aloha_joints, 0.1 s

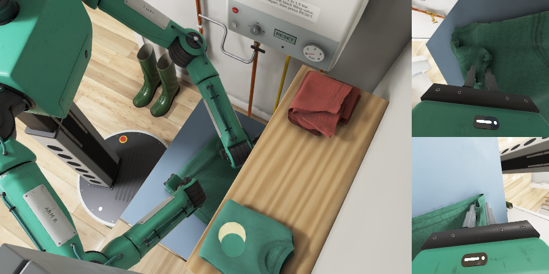R joints 61 42 -101 95 98 -67 -16, 417 -180 934, -47 25 -85, -75 39 53, 22. L joints 59 -5 -88 46 62 -100 -94, 582 2 934, -24 40 -88, 46 -75 -47, 22. Torso joints 888. Base. Camera 671 -475 2142, -14 38 -91, 98 21 -6
[1.027, -0.088, -1.536, 0.796, 1.075, -1.738, -1.638, 0.20, 1.058, 0.738, -1.766, 1.651, 1.705, -1.173, -0.286, 0.20, 0.888, 0.000, 0.000, 0.000]

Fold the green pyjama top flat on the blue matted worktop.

[1.018, -0.033, -1.502, 0.887, 1.065, -1.660, -1.601, 0.20, 1.079, 0.744, -1.793, 1.704, 1.573, -1.129, -0.187, 0.20, 0.888, 0.000, 0.000, 0.000]
